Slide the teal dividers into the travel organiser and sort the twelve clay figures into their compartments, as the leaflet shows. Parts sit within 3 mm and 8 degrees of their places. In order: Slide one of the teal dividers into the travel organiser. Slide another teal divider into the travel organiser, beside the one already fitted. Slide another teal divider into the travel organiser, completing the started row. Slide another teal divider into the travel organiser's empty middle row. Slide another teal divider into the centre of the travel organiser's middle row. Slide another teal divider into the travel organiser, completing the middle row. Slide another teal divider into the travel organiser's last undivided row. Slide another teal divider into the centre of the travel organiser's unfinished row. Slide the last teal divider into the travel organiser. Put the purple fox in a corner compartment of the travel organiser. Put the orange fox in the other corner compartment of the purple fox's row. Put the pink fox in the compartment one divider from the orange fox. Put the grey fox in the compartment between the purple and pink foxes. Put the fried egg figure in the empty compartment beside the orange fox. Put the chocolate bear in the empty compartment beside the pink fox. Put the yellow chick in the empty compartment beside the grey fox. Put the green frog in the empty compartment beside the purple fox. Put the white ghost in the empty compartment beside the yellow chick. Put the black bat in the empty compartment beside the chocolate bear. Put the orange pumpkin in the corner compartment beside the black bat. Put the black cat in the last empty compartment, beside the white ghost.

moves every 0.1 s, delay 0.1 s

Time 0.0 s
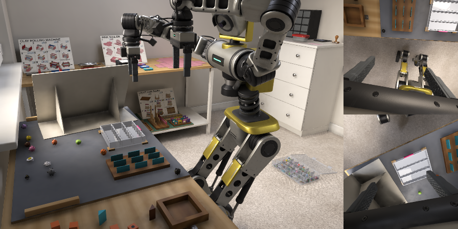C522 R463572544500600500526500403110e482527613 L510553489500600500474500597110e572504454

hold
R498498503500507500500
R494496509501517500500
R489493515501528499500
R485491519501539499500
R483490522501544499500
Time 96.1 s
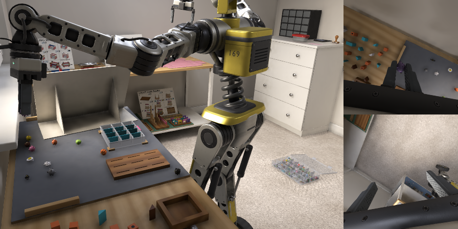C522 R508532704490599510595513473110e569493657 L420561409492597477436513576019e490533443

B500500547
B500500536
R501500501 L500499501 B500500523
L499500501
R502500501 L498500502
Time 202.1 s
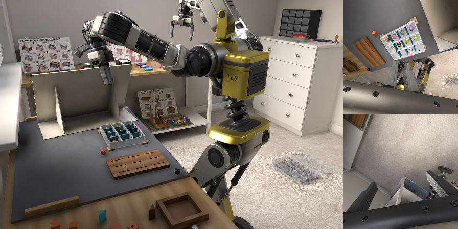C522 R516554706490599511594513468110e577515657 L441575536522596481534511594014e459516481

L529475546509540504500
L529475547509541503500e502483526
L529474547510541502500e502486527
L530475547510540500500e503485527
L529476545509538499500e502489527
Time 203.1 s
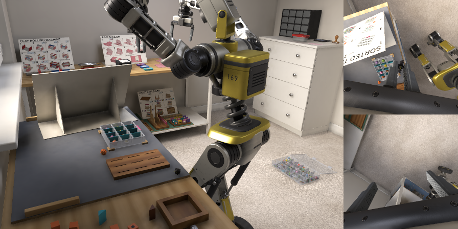C522 R516554706490599511594513468110e577515657 L469552580500600499600500491014e460502509

L499499501501500500500
hold
L500500500 B500500501
B500500509
B500500522
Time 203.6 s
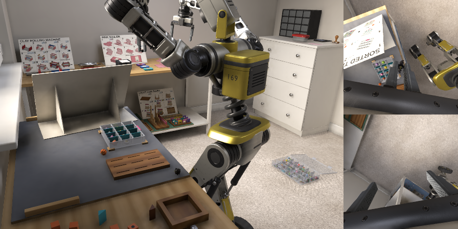C522 R516554706490599510594513469110e576515657 L469551580500600500600500491014e460502508

R499500499 L499500499 B500500536
R498500499 B500500549
B500500559
R499500499 L500500499 B500500566
L500500499 B500500570
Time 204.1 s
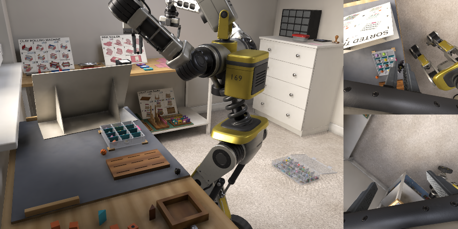C522 R488554695488599508598513486110e554515657 L465551563500600500600500508014e470502488

B500500571
B500500568
B500500563
B500500555
B500500544
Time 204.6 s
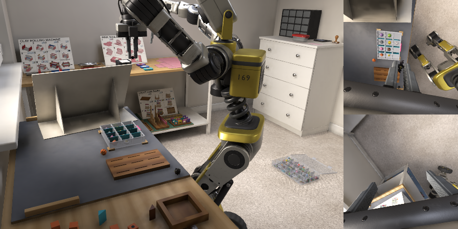C522 R452554671487599505599513511110e526515651 L464551537500600501594500534014e487502466

B500500531
R501500501 L500500501 B500500517
R501500502
L500500502
hold
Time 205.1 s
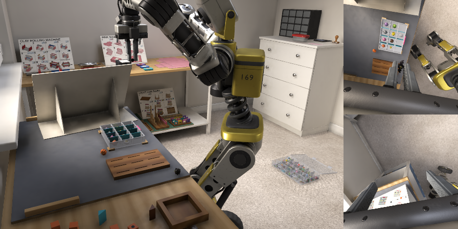C522 R442554661486599504597513520110e520515649 L465551529500600500591500541014e492502462

L500500500
hold
hold
hold
L500508500
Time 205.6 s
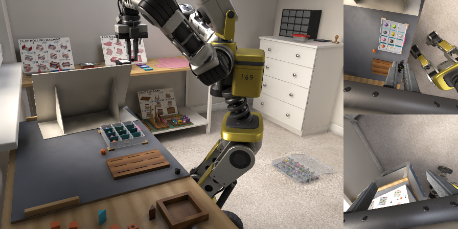C522 R443554662486599504597513519110e520515649 L465551529500600500591500541014e492502462

L500518499
L499533499
L499546499
L499554498
L499557498
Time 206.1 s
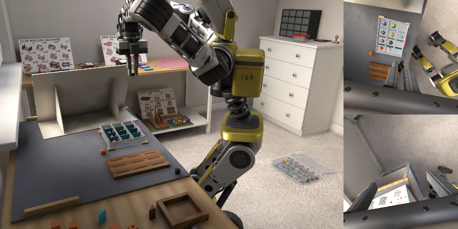C522 R443554662486599504597513519110e520515649 L464572529500600500591500541014e488507461

L499558498e483519502
L499558498
L499558498
L499558498
L499555498
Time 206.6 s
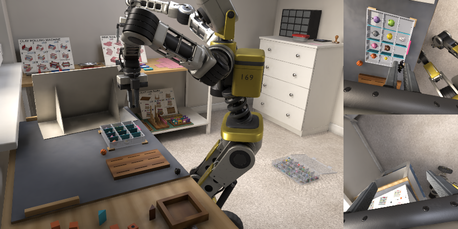C522 R443554662486599504597513519110e520515649 L464601528500600500591500541014e480515463

L499549499
L499535499e488517509
L500521499e493512504
L500510500
hold
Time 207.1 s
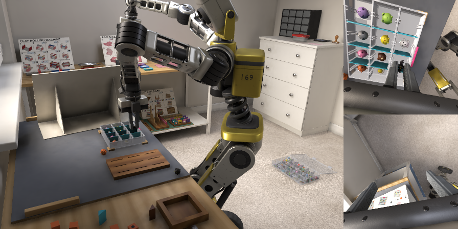C522 R443554662486599504597513519110e520515649 L464622527500600500591500541014e472524469

hold
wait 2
L500502499
L499505499
L499511499499499500500
L500515500
